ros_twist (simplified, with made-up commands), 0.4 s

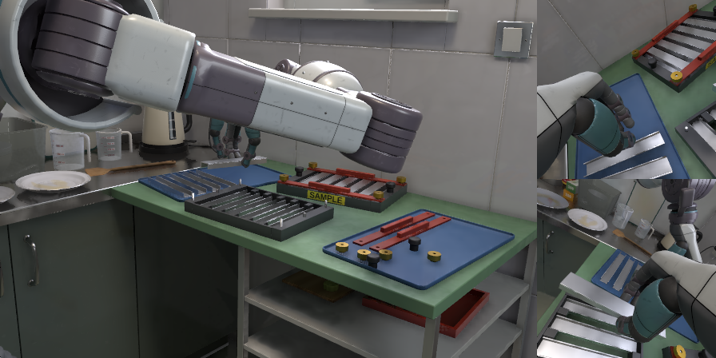R 650 108 132, -11 9 -99, 3 100 9, 24, tips 21 36 152, 30 80 154, 6 81 154. L 745 277 104, -10 -11 -99, -99 3 10, 7, tips 21 -45 153, 30 -72 154, 6 -71 154. Base. Camera -315 -945 477, 69 67 -27, 71 -71 2

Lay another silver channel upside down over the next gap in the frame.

right_twist: {linear: {x: 0.001, y: 0.024, z: -0.130}, angular: {x: -0.10, y: -0.24, z: 0.23}}
right_gripper: {position: 0.010}
right_thumb: {thumb_x: 0.000, thumb_y: 0.000, thumb_z: 0.000}
right_index: {index_x: 0.000, index_y: 0.000, index_z: 0.000}
right_middle: {middle_x: 0.000, middle_y: 0.000, middle_z: 0.000}
left_twist: {linear: {x: 0.009, y: 0.035, z: -0.078}, angular: {x: 0.20, y: -0.08, z: -0.10}}
left_gripper: {position: 0.007}
left_thumb: {thumb_x: 0.000, thumb_y: 0.000, thumb_z: 0.000}
left_index: {index_x: 0.000, index_y: 0.000, index_z: 0.000}
left_middle: {middle_x: 0.000, middle_y: 0.000, middle_z: 0.000}
cmd_vel: {linear: {x: 0.000, y: 0.000}, angular: {z: 0.000}}
